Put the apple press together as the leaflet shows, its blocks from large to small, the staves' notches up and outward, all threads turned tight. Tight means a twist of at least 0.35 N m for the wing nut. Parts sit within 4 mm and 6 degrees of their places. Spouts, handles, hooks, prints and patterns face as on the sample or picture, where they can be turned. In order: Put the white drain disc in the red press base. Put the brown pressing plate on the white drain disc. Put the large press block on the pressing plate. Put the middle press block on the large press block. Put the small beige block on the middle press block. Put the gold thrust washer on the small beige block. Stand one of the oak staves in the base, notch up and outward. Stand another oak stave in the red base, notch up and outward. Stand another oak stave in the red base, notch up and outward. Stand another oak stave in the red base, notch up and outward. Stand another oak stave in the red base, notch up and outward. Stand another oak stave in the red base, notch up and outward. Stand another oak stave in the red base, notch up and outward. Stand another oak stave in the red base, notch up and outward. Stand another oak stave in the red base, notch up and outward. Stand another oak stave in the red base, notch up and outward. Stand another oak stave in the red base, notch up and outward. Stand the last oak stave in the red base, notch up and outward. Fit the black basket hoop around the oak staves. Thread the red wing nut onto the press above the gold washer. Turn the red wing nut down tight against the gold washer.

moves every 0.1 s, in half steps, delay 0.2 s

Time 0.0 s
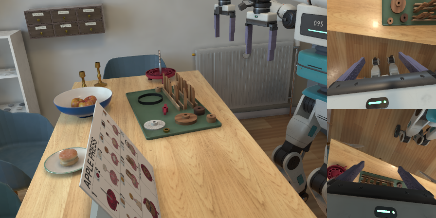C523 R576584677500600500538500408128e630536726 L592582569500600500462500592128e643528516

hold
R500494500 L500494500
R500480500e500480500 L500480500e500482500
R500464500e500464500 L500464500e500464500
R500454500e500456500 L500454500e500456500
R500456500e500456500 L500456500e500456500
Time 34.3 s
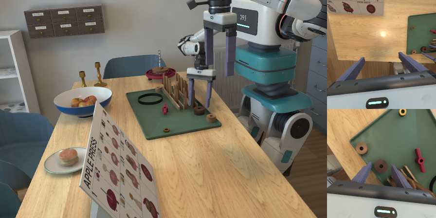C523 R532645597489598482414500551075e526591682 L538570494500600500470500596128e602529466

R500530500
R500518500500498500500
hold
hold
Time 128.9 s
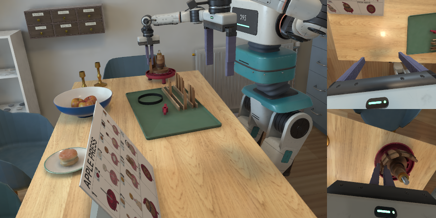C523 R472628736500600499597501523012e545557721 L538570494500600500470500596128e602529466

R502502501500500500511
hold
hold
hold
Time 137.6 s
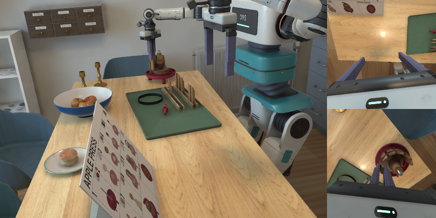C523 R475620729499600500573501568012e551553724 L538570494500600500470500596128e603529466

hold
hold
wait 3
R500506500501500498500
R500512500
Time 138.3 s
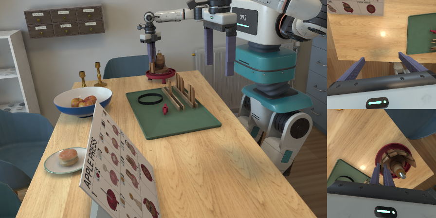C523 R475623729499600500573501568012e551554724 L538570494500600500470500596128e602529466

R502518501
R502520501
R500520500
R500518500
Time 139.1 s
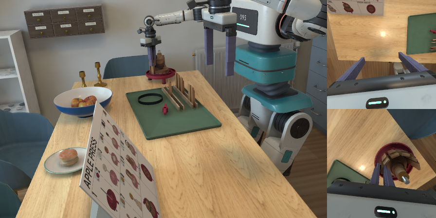C523 R476628729500600500573500568012e550554724 L538570494500600500471500596128e602529466

R500502500500500500511
hold
hold
hold
hold
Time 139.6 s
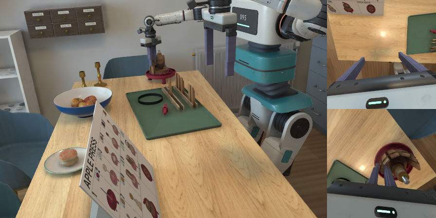C523 R476628729500600500573500568023e550554724 L538570494500600500471500596128e603529466

hold
R500484500
R500466500
R500438497500498500500
R506420489500492500500
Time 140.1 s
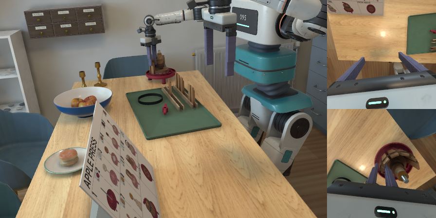C523 R475626729500600500573500568023e550554724 L538570494500600500470500596128e603529466

R521426456500468500500
R540446419501442498503
R549474397501426498500
R554498388498420499500
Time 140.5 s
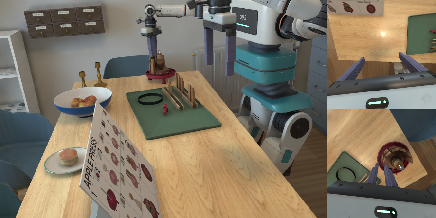C523 R478611722500600501560500580023e553551725 L538570494500600500471500596128e602529466

R556512384498418499500
R555516386498420499500
R554518385497420498500
R555520383497418498500
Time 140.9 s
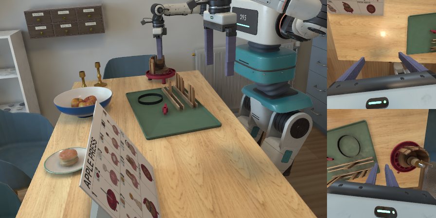C523 R490610698499600502505499600026e559547728 L538570494500600500470500596128e602529466

R555520383498418499500
R555518383498420499500
R555518386500420497500
R554518388500420497500e440530469
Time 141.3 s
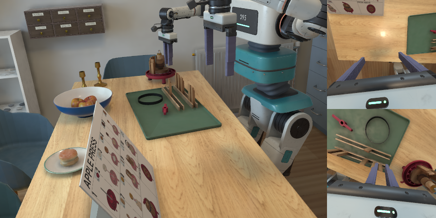C523 R501614673499600501447499585026e556549727 L538570494500600500470500596128e602529466

R554516388498420499500
R552514386498420499500
R554518388498422499500
R553520389498424499500
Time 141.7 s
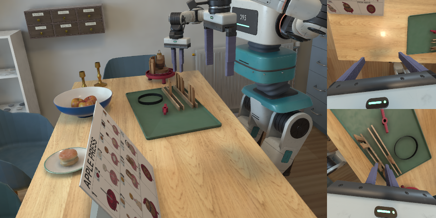C523 R513618649499600501408499539026e543556719 L538570494500600500471500596128e602529466

R548520398498428499500
R542520413498438499500
R528520441498458499500
R516518467498476499500
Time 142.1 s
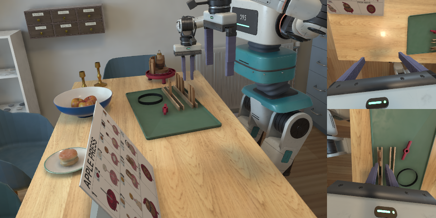C523 R524622626499600500401499484026e526567702 L538570494500600500470500596128e602529466

R507512485
hold
R500500500500500500500
hold
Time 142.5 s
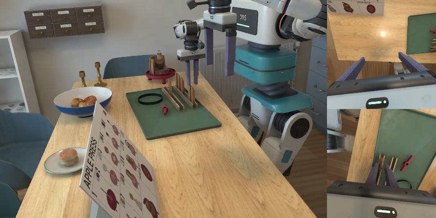C523 R527625619500600500405500468026e521571693 L538570494500600500471500596128e602529466

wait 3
R502504501500510500500
R503512500500518500500
R503534500500514500500
R500554500500508500500
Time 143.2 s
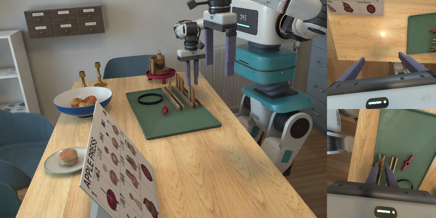C523 R527626619500600500404500473026e522571693 L538570494500600500470500596128e603529466

R499552502
R500538500
R500520500
hold
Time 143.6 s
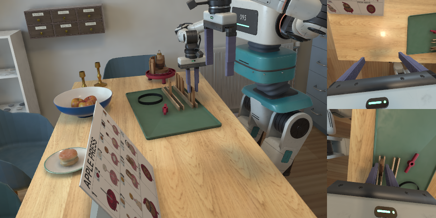C523 R527635619500600500402500478026e524575694 L538570494500600500470500596128e603529466

hold
R500500500500500500474
hold
hold
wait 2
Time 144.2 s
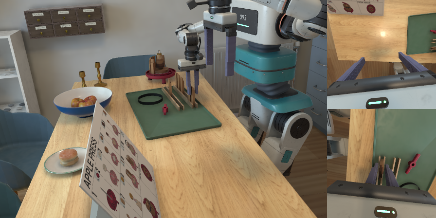C523 R527637619500600500402500478026e524576694 L538570494500600500470500596128e603529466

hold
hold
hold
R500486500
R500466500
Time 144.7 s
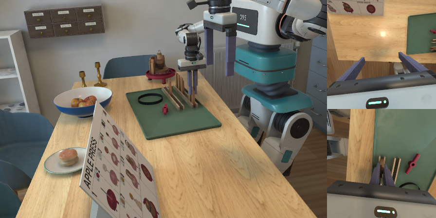C523 R527637619500600500402500478012e524576694 L538570494500600500470500596128e603529466

R500438500
R500412500e478454493
R500392500e471426492
R498384506501504498500e474402498
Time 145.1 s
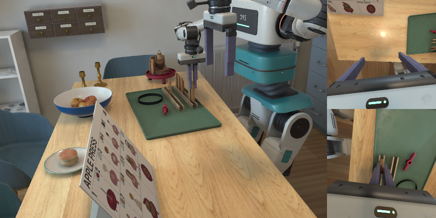C523 R527627619500600500402500478012e523574693 L538570494500600500470500596128e602529466

R486396535501520498500e502416530
R472416569501538498500
R459448595498554499500
R451474609500562500500
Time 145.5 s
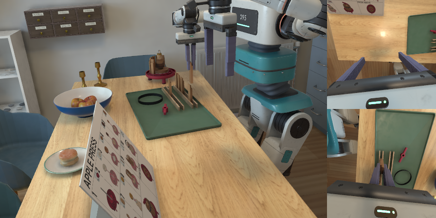C523 R526606622500600500401500484012e519556695 L538570493500600500471500596128e602529466

R449488615503566500500
R451494616503566500500
R451498616502566501500
R451498616502566501500
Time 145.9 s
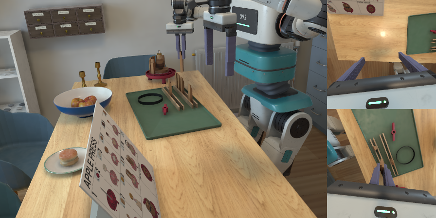C523 R515598648501600499406501534012e536551715 L538570494500600500471500596128e603529466

R449498615502564501500
R449498615502564501500
R448498616502566501500
R449498615502566501500
